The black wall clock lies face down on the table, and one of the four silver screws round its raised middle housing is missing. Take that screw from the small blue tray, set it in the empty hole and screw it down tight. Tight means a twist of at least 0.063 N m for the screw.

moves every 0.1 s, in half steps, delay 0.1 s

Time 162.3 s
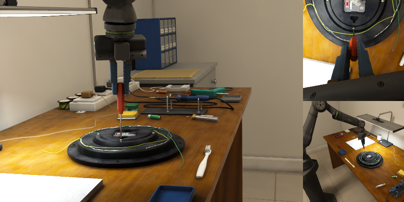C511 R481541494494599514598503521015

R498500499500522504500
R498500499498520504500
R499500497500506500500
R501502498501488498500
hold
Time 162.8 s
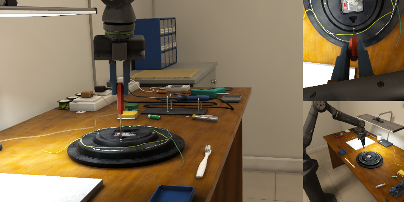C511 R480541494495599515599504510015

R502500501500494500500
hold
hold
R500502500497548507500
R502504501494596513500
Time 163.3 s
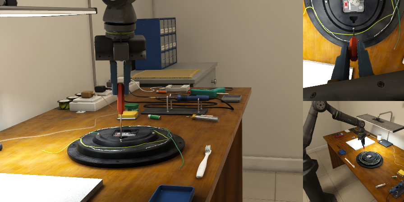C511 R481541494494599515599504512015

R503504499492620516500
R504504500491620518500
R504504497493622519500
R504504497492620516500
R502504496492620516500
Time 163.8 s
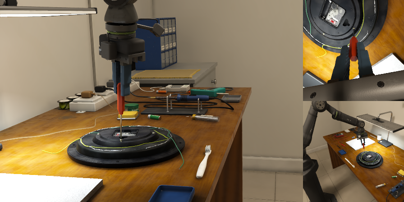C511 R481541494494599515558515420015

R502504496491622518500
R500504496493622519500
R499504497492620516500
R499504497491620518500
R499504497491622518500
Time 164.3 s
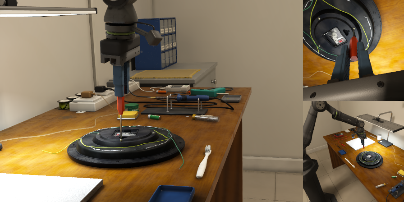C511 R481541493495599514455510411015

R499504497493622519500
R496504498492620516500
R498504499492620516500
R497502501491622518500
R497502501493622519500
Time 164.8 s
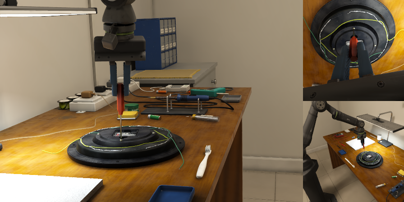C511 R481541492494599515400495497015

R497502501491622518500
R497502501492618516500
R498502504492620516500
R498502504492622516500
R500502504492614516500
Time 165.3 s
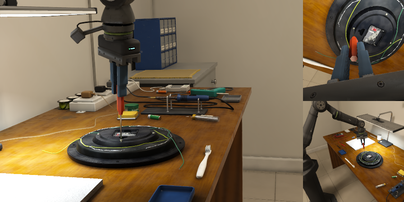C511 R480541493494599514453485587015

R501504503495574511500
R500504500498530504500
hold
hold
R500502500501490498500
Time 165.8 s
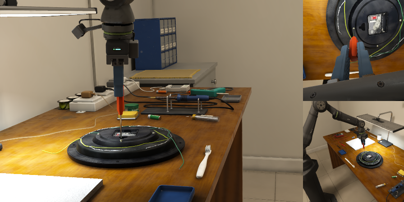C511 R480541493494599515495485599015

R500500500501482498500
R500496500501484498500
R500492500501484498500
R500492500503452493500
R501496498504410487500
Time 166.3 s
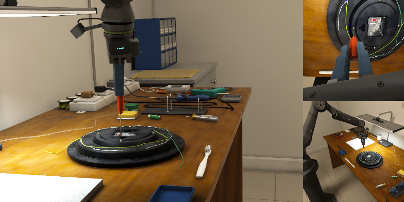C511 R480540493494599515481484597015

R502500496506388483500
R504500497508382484500
R503500499508382484500
R503500499506382483500
R503500499507380481500
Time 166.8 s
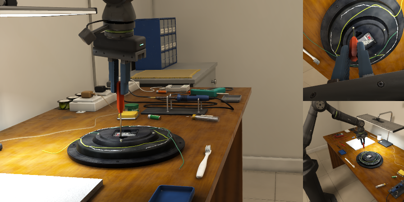C511 R480540493494599515407489534015

R503500499508382484500
R502500501508380484500
R504500502507384481500
R504500502507384481500
R501500503509380482500
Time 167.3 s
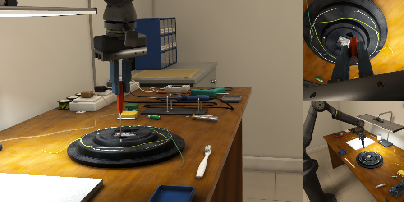C511 R481540493495599514424505436015

R500500504508380484500
R501500503508382484500
R501500503506382483500
R499500502509380482500
R498500504509382482500
